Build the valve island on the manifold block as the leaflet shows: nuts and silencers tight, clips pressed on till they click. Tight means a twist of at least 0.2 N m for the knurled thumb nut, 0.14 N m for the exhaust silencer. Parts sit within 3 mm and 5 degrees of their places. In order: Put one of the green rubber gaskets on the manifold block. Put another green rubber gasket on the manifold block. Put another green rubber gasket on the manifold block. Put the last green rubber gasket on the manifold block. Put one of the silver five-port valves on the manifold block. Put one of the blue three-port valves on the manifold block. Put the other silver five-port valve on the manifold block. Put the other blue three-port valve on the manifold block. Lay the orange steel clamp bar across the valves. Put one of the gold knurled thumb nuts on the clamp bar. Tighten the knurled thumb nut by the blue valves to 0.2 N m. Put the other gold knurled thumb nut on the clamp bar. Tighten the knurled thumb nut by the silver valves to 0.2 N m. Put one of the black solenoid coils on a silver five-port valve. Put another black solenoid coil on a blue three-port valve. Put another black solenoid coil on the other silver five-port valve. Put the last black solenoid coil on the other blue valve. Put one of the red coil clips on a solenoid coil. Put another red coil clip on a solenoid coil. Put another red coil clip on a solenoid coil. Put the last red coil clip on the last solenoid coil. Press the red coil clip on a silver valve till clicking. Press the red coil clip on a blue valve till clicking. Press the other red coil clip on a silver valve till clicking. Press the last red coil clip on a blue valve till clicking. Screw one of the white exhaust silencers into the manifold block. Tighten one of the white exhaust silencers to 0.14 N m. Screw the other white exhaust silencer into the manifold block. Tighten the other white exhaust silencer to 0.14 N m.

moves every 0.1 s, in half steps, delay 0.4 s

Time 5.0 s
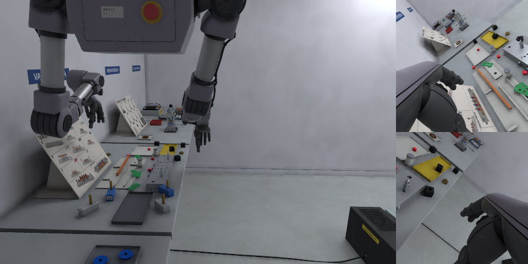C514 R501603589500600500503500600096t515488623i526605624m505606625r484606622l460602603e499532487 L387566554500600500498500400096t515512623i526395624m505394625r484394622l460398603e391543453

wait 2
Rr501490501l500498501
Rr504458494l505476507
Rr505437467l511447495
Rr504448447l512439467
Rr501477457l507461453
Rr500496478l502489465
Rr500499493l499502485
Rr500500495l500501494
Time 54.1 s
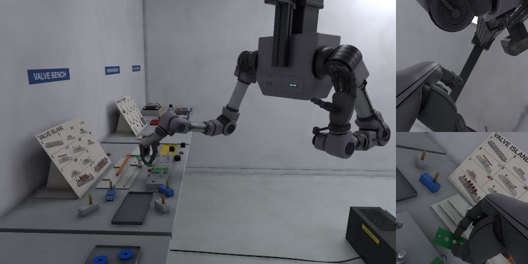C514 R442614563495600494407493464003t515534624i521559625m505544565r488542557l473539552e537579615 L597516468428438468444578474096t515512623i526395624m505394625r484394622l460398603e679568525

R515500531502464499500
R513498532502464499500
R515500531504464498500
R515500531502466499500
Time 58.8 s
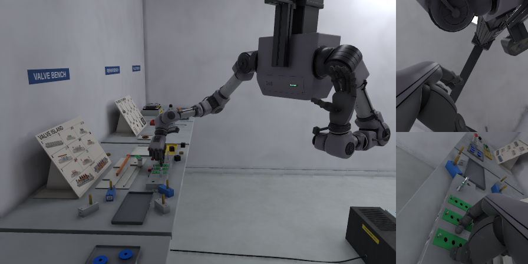C514 R454623588504600500480501402011t515528625i522565625m505544574r489540566l473538559e524557649 L597516467429438468444578474096t515512623i526395624m505394625r484394622l460398603e679568525

R444488535501536502500
R445488537502536504500
R443488538502536504500
R443488538502536504500
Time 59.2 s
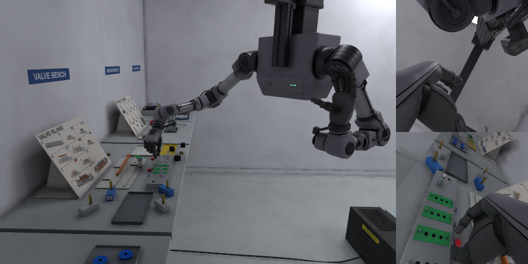C514 R445616594503600500461501408010t515529624i522564625m505544574r489540566l473538559e521550654 L597516467429438468444578474096t515512623i526395624m505394625r484394622l460398603e679568525

R442488536504536503500
R444488535504536503500
R444488535504538503500
R444490535504538503500
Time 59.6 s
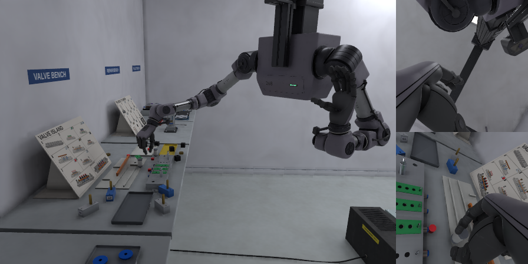C514 R433613602502600500438501422010t515529624i522564625m505544574r489540566l473538559e518548653 L597516468429438468444578474096t515512623i526395624m505394625r484394622l460398603e679568525

R444490535504536503500
R446488534504534503500
R456490529503528501500
R468494520503522501500
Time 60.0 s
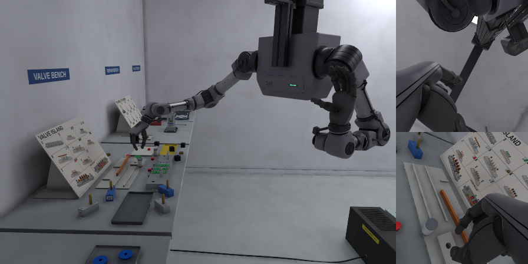C514 R420610610501600501418502442010t515529624i522564625m505544574r489540566l473538559e515550649 L597516468429438468444578474096t515512623i526395624m505394625r484394622l460398603e679568525

R482498510503512501500
R495500503
hold
hold
